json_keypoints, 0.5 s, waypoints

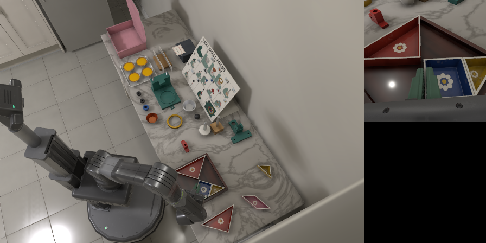R 512 20 44, 17 80 -57, 99 -15 7, 4. Base. Camera 524 -374 1549, -9 45 -89, 99 14 -2
{"arm": {"points": [492.3, -76.4, 112.3, 500.6, 22.0, 43.1, 524.0, 18.3, 44.8]}, "base": [0.0, 0.0, 0.000]}

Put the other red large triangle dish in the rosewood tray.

{"arm": {"points": [493.5, -77.7, 125.6, 495.8, 21.8, 56.0, 533.0, 15.6, 58.6]}, "base": [0.0, -0.1, 0.000]}
